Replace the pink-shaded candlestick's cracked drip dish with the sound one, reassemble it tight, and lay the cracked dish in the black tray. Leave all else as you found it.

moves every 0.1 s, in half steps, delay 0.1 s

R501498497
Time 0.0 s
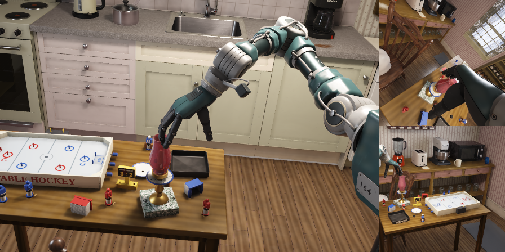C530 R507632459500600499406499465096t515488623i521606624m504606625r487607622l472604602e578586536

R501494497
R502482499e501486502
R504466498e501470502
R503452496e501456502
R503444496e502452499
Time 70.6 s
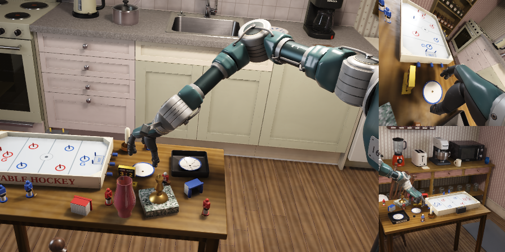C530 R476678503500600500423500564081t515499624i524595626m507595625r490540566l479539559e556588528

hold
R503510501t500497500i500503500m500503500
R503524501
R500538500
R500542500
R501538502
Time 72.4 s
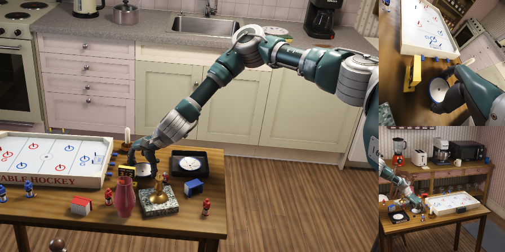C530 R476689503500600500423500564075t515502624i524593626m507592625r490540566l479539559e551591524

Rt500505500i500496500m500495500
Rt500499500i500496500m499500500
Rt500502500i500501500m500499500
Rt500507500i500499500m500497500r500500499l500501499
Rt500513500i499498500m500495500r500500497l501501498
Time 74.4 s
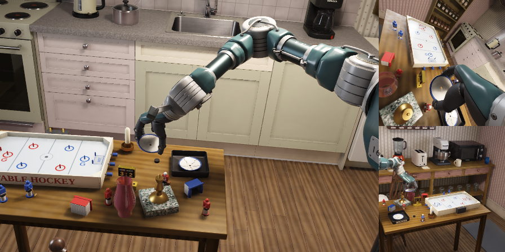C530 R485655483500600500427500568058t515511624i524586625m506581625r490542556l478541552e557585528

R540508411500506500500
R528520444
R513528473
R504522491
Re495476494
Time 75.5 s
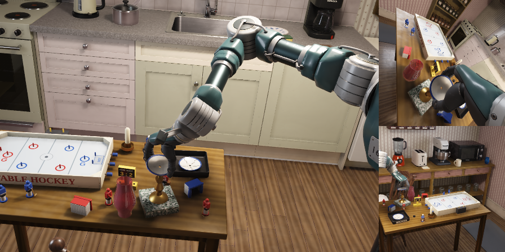C530 R491659467500600500429500570058t515511624i524586625m506581625r490543556l478542551e545583518

hold
hold
R502500499495500498500
R501504497488500495500
R501506497486500494500
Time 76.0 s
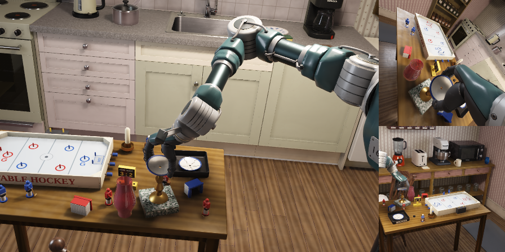C530 R491660467501600498429502570058t515511624i524586625m506581625r490543556l478542551e545583519

R503508496483500493500
R503508496483500493500
R503508496483500493500
R501506497486500494500
R502506499
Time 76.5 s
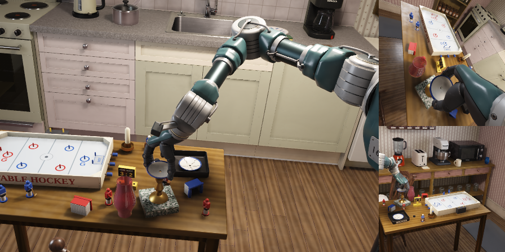C530 R491662465508598483430518569058t515511624i524586625m506581625r490543556l478542551e549584522

R502508499
R502508499
R502508499
R504508498
R504508498
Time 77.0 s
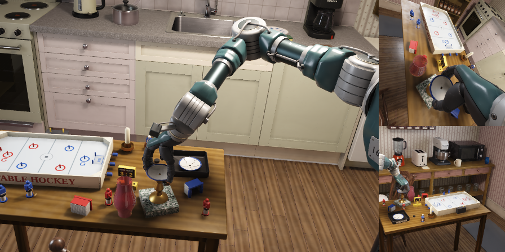C530 R491665465508598481430520568058t516511624i524586625m506581625r490543556l478542551e549585523

R502498499
hold
hold
hold
hold
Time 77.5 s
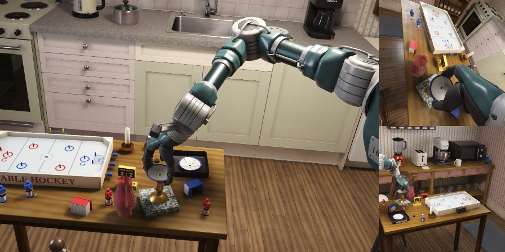C530 R491665465508598481430519568058t516511624i524586625m506581625r490543556l478542551e549585522

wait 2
R504498498
R504500498
hold
R504502498
hold
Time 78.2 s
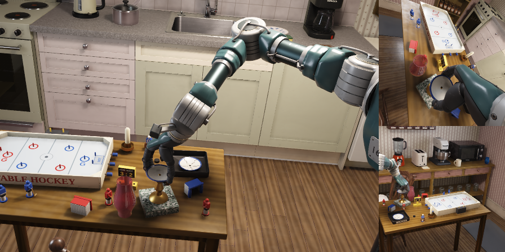C530 R491665465508598481430519569058t516511624i524586625m506581625r490543556l478542551e549585522

hold
R504500498
hold
R501500497
hold
R502500499
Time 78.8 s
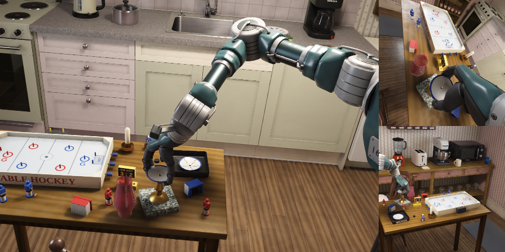C530 R491666465508598481430519568058t516511624i524587625m506581625r490543556l478542551e549585522

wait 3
R504500498
hold
hold
R504500498
hold
R502502499
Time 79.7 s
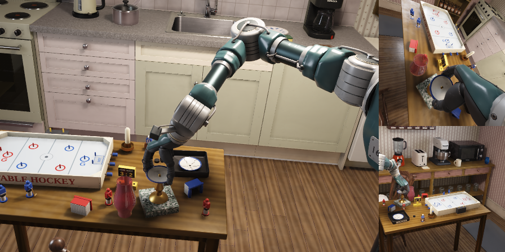C530 R491666465508598481430519569058t516511624i524587625m506581625r490543556l478542551e549585522

hold
hold
hold
R504496498t500507500i500496500
Rt500502500i500499500m500499500
Rt500499500i500501500m500501500
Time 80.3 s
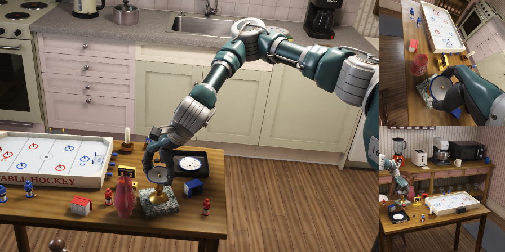C530 R491666465508598481430519568058t516511624i524587625m506581625r490543556l478542551e549585522

R502494499t500499500i500501500m500502500
R502482499t500498500i500501500m500502500
R500466500t500497500i500502500m500503500
R497444508503502501500t500492500i500506500m500508500r500499502l500499501
R489430523503504501500t500488500i499510500m500512500r500496503l501497503
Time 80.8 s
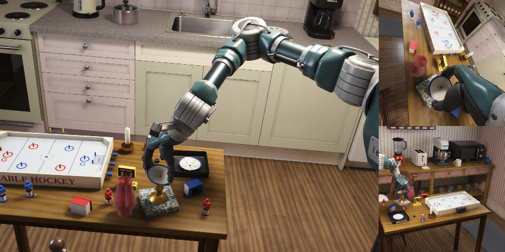C530 R491663465508598481430519569063t515509624i524589625m506584625r490543556l478542551e549585523

R478442554505506502500i499507500m500511500r500499505l500499504
R463468583508508503500i500502500m500506500r500499504l500499503
R455496598510510502500r500502505l501499506
R453514599510512502500r500499505
R455524598510512502500i500499500r500499505
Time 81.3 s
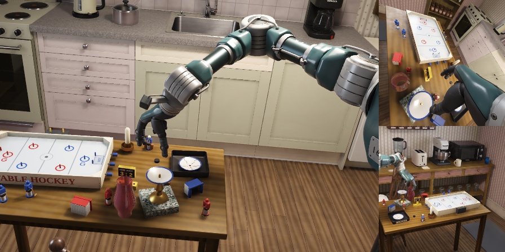C530 R484652481506599485434515574085t515497624i524597625m506596625r490541561l478540555e556583528

R455524598511512504500
R456522600511512504500e502502499
R456522600509510504500e495500498
R456522600509510504500e489502492
R457522597509512504500e483506488
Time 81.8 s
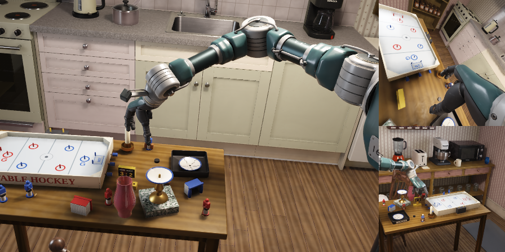C530 R471659508504600493442508581084t515497624i524596625m506596625r490540566l479539559e556585528

R461520587509510504500e477506485
R465516573509508504500
R475510553506506504500
R486506534504504503500
R495502516
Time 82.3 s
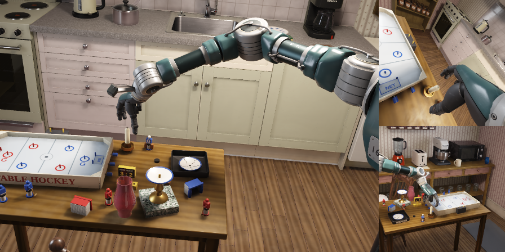C530 R461664530501600499449501586084t515497624i524596625m506596625r490540566l479539559e551586525

hold
hold
hold
R503512496t500505500i500493500m500494500
R503528496t500511500i500488500m500488500
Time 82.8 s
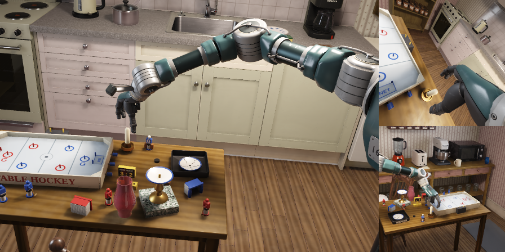C530 R460665532500600500449500586084t515497624i524596625m506596625r490540566l479539559e551586524

R504548498t500512500i500494500m500488500
R505562497t499504500i500494500m500495500
R504568496t499504500m500497500
R504564496t500502500r500500499
R504550498t500507500i499496500m500496500r500500498l500501498
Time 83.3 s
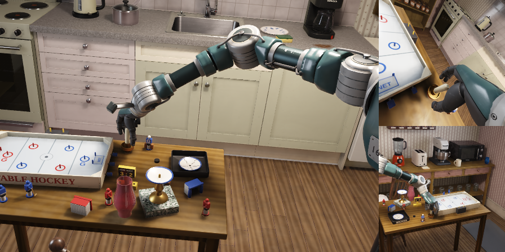C530 R460680532500600500449500586061t515508625i524584625m506584625r490540566l479539559e547590521

R504534498t500499500i500499500m500500501r500501500l500500501
R504516498t500500499r500500501l500500501
Rt500499500m500501500
Ri500501500
hold
Rt500503500i500497500m500497500
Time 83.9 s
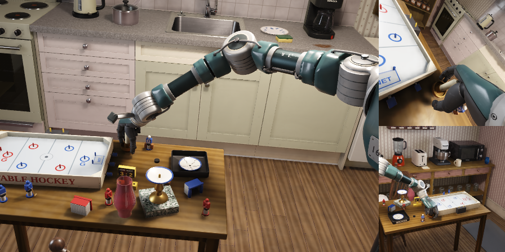C530 R461686532500600500449500586058t515510625i524583625m506583625r490540566l479539560e545594518

R504500498t500505500i500495500m500495500
Ri500495500m500495500
Rt500504500i500495500m500495500
Rt500504500i500495500m500495500
Rt500504500i500495500m500495500
Rt500504500i500495500m500495500
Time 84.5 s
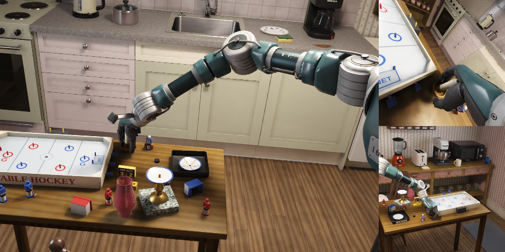C530 R461686532500600500449500586045t515516624i524576625m506576625r490540566l479539560e545594518

Rt500504500i500501500m500495500
Rt500501500m500498500
Rt500507499i499497500m500497499r500500499l500500499
Rt501514497i499492499m500494498r500500497l501500497
Rt501511498i499494499m500495498
Rt501512498i500494499m500494498r500500497
R502498499t501513498r500500497l501500497
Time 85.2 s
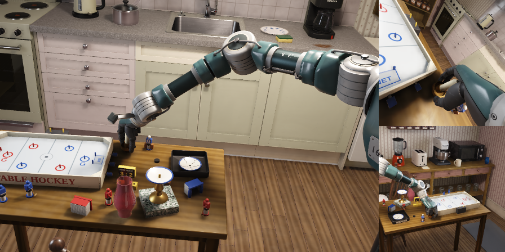C530 R461686532500600500449500586038t515520624i523573625m506572625r490540564l479539557e545594518

Rt501515497i499492499m500492498r500500497
R502496499r500500497
R504482498t501516497r500500497l500500498
R504466496m500492498l500500498
R511446481500490500500t501518496i499491498m500491497r500501497l500501498
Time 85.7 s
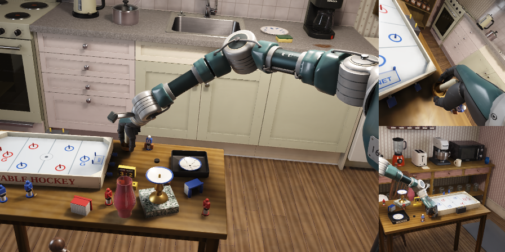C530 R461685532500600500449500586037t515520624i524573625m506572625r490540559l479539554e545594518

R519436462500478500500
R530438436500464500500t502520495i499490498m500490497l500501499
R542446414500452500500r499501499l500501499
R548450404500444500500
R547452403500444500500r499501499l500501499
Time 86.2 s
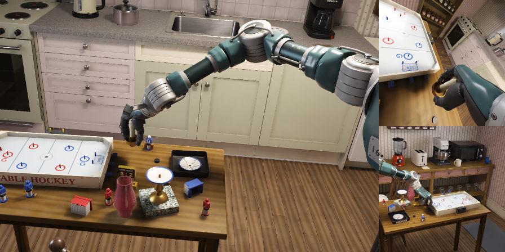C530 R468671517500600500426500568037t515521624i524573625m506572625r490541557l479541552e556588528

R547452403500444500500
R547454403500444500500
R546452403500444500500t501520495r500502499
R546452403499442498500
R547452403499442498500
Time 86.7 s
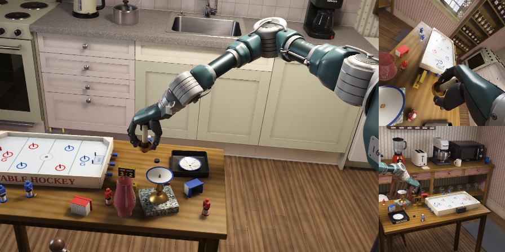C530 R479658492499600501403499523037t515521624i524573625m507572625r490543556l478541551e567586534

R547454405499446498500
R542458414498452501500
R535464427498458501500
R527474446500468500500
R518482464499478498500
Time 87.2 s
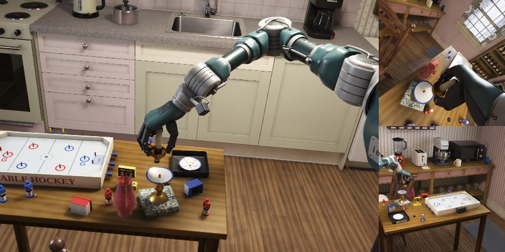C530 R490648470499600501402499478037t515521624i524573625m507572625r490543556l478541551e569586536

R509490482
hold
hold
hold
R504498498
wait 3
R502504499501488502500
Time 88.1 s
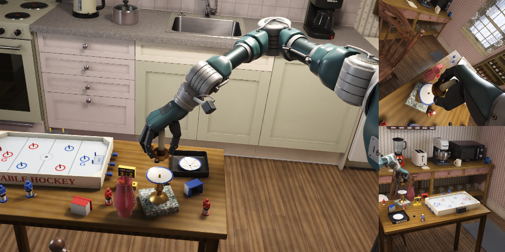C530 R491647467500600500404500472037t515521624i524573625m507572625r490543556l478541551e569586535

R502514499501474502500
R501530502500462500500
R501540502500458500500
R503540501500470500500
R504534498
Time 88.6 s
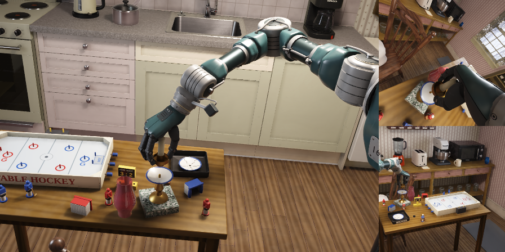C530 R491653467500600500414500450037t515521624i524573625m507572625r490543556l478541551e569586536

R504520498
hold
hold
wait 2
R501498497
R501502497
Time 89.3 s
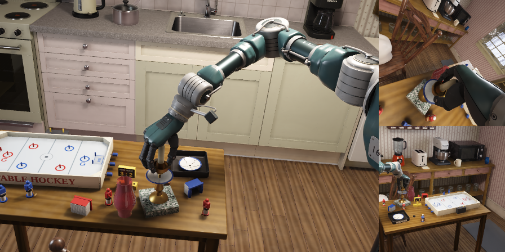C530 R491658467500600500416500445037t515521624i524573625m507572625r490543556l478541551e568587535

R501504497
R501504497
R501504497
R502506499
R504506498
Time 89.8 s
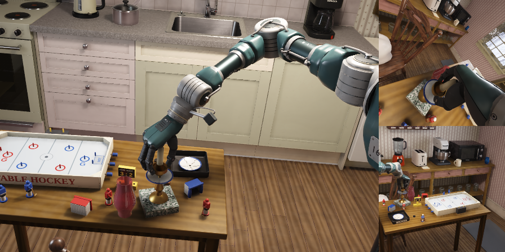C530 R490659467500600500416500445037t515521624i524573625m507572625r490543556l478541551e567587535

R504506498
R504506498
R502506499
R502504499
R502498499
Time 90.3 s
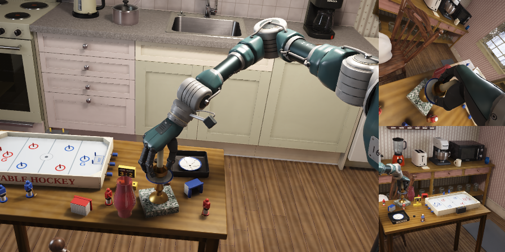C530 R490661467500600500416500445037t515520624i524573625m507571625r490543556l478541551e567587535

hold
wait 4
R503498496t502523494i499488497m499489496
R503500496500508500500t503535488i498482495m499483494
R503500496500522500500t504538486i498480494m499481493
R504502498500542500500t504539485i497480494
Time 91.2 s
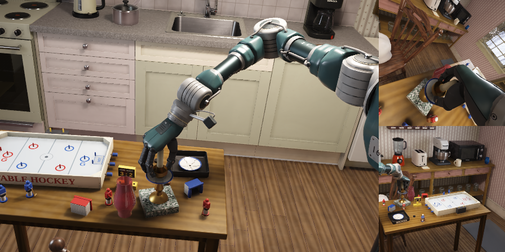C530 R490661467500600500415500447036t515521624i524572625m506571625r490543556l478541551e567587535

R504502498500558500500t505539485m500481492
R504502498500576500500
R504502498500590500500
R504502498500596500500
R504502498500598500500
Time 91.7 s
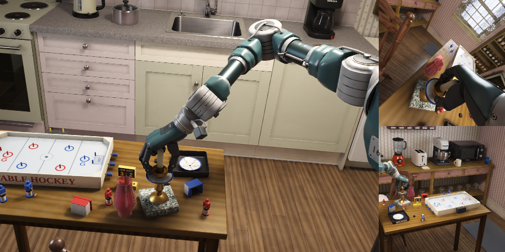C530 R491661467500600500400500501035t514521624i524572625m506571625r490543556l478541551e562588532

R504502498500598500500
R504502498500598500500
R504504498499598498500
R504504498499600498500t507539485
R504502498499600498500
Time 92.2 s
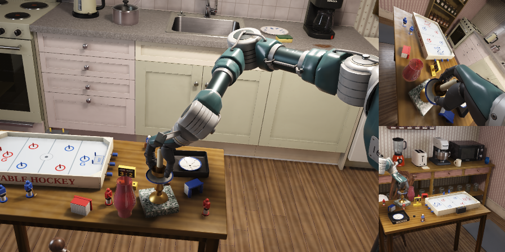C530 R491661467499600499437500578035t514521624i524572625m506571625r490543556l478541551e545592518

R504502498499598498500
R503502496500598500500
R503504496500598500500
R503504496497598499500
R503502496497598499500
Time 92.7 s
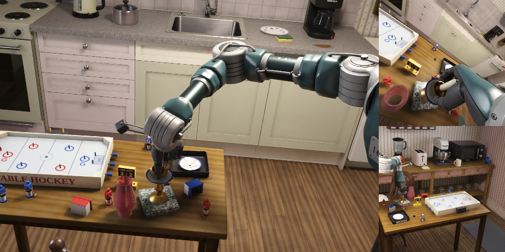C530 R491661467498600500521500598035t515521624i524572625m506571625r490543556l478541551e535598505

R501502497497598499500
R501502497497598499500
R501502497498598501500
R501502497498598501500
R501502497498598501500
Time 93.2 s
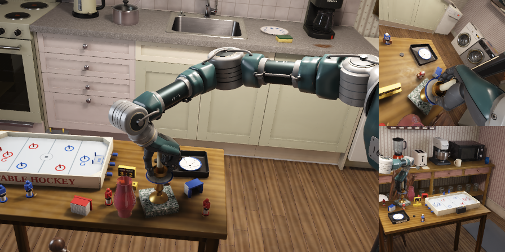C530 R491661466498600502592501538035t516521624i524572625m506571624r490543556l478541551e533600500

R499502498497600499500
R499502498497600499500
R500500500498598501500
R500500500498598501500
R500502500498598501500
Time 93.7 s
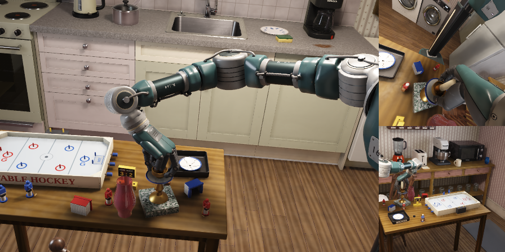C530 R491661466500600502592501461035t517521624i524572625m506570624r490543556l478541551e537602506

R500500500498598501500t503539485m499482494
R501500502499598503500
R501502502499600503500
R501500502496600502500
R501500502496598502500
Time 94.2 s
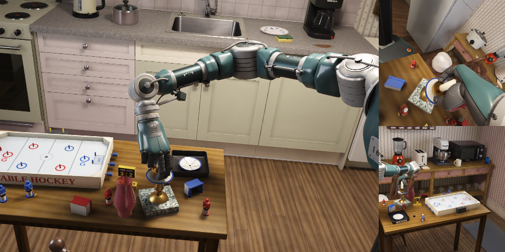C530 R490661466502600502519501402035t516521624i524572625m506570625r490543556l478541551e554598525

R501500502498596501500
R503500501498586501500
R503500501498574501500
R502500499498554501500
R504500498500534500500
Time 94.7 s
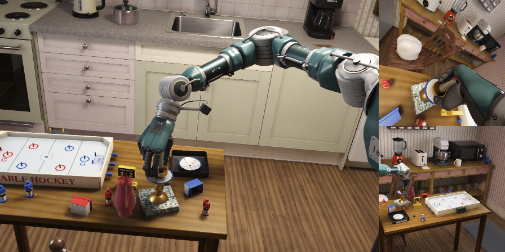C530 R490661467503600499450501413035t516521624i524572625m506570625r490543556l478541551e564592533

R504500498500518500500
hold
hold
hold
R502498499500498500500t501521495i499489498m500490497
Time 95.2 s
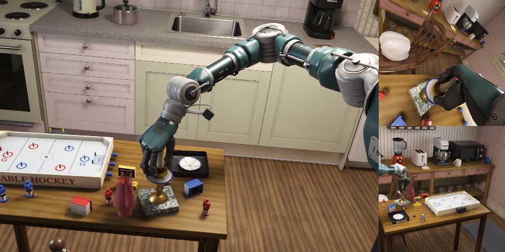C530 R490661467502600499437501422035t516521624i524572625m506571625r490543556l478541551e566591534

R502494499500494500500t501500500i500499500m500499500
R501494497501484502500t500499500i500501500m500501500
R504496498501470502500t500499500i500501500m500501500
R504496498501448502500t499499500i500502500m500502500
R502498499501426502500t499498500i500502500m500503500
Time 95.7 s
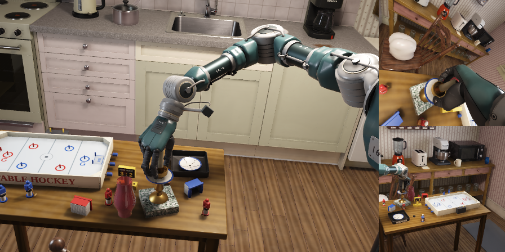C530 R490661467502600500450500413040t517518625i524574625m505573626r490543556l478541551e565591533

R502500499501406502500t499492500i500509500m500508500r500498504l500500502
R502500499501392502500t499491500i499512500m501511500r500499503l500499503
R501498497501384502500t499493500i499509500m501508500r500498507l501498506
R501498497501382502500t500497500i500502500r500500504l500499504
R502498499503382501500i500498500r500500504
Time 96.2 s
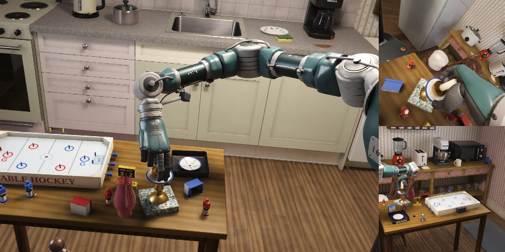C530 R490661467500600499539499408060t515510625i523586626m506584626r490541561l479540555e552600523

R503498501503382501500t500501500r500500502l500500502e432508422
R502498499503382501500r500500502
R502498499504380500500r500500502e445482431
R502498499504380500500r500500502l501500502e454458443
R500496500504382503500r500499501e460430455
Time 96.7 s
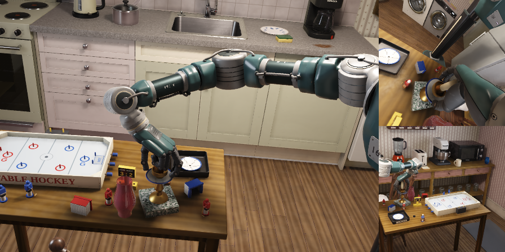C530 R491661466500600499600500490059t515510625i524584626m506584626r490541565l478540558e536601505

R500496500504382503500r500499501e472420467
R504496503503382501500e483430479
R503498501502382499500
R503500501502384499500
R504500498502384499500e514476524
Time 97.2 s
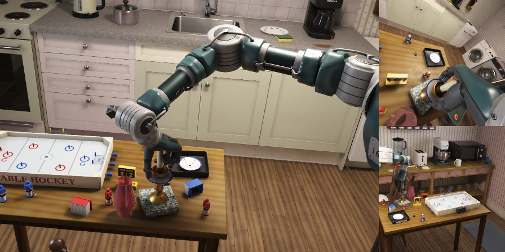C530 R490660467500600500556500583059t515510625i524584626m506584626r490540566l479540559e530585498

R504498498500384500500
R503498496500382500500
R504498498500384500500
R504498498501384502500
R503498496501384502500
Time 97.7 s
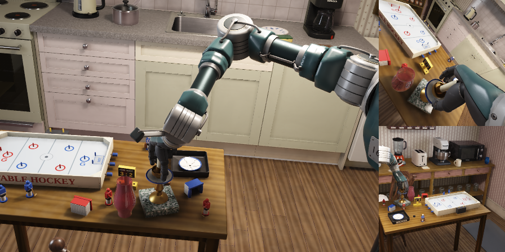C530 R491661467500600499455501589059t515510625i524584626m506584626r490540566l479540559e537580509

R503498496501382502500
R504498498501384502500
R503498501501390502500
R503500501500396500500
R501498502498406501500
